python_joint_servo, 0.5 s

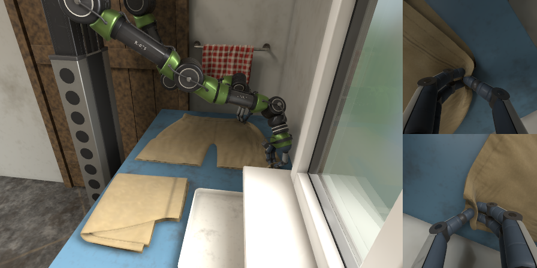R joints -11 48 26 -41 -62 -99, 737 -154 17, 0 1 -100, -58 81 1, 0, tips 0 0 143, 12 18 145, -12 16 146. L joints -2 16 81 -28 -68 -133, 616 252 18, 0 0 -100, 76 65 0, 0, tips 0 -3 141, 12 -17 145, -12 -14 146. Torso joints 608. Base. Camera 546 -990 597, -12 87 -48, 99 15 2
right.servo_j([-0.197, 0.844, 0.460, -0.713, -1.091, -1.721])
right.gripper.move(0.000)
right.move_thumb(0.000, 0.000, 0.143)
right.move_index(0.012, 0.018, 0.145)
right.move_middle(-0.012, 0.016, 0.146)
left.servo_j([-0.032, 0.271, 1.420, -0.490, -1.182, -2.327])
left.gripper.move(0.000)
left.move_thumb(0.000, -0.003, 0.141)
left.move_index(0.012, -0.017, 0.145)
left.move_middle(-0.012, -0.014, 0.146)
torso.move(0.608)
base.move(0.000, 0.000, 0.000)

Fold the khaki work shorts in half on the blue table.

right.servo_j([-0.202, 0.834, 0.473, -0.716, -1.100, -1.721])
right.move_thumb(0.000, 0.024, 0.125)
right.move_index(0.012, -0.004, 0.136)
right.move_middle(-0.012, -0.011, 0.134)
left.servo_j([-0.035, 0.263, 1.427, -0.495, -1.184, -2.323])
left.move_thumb(0.000, -0.024, 0.126)
left.move_index(0.012, 0.002, 0.137)
left.move_middle(-0.012, 0.011, 0.134)
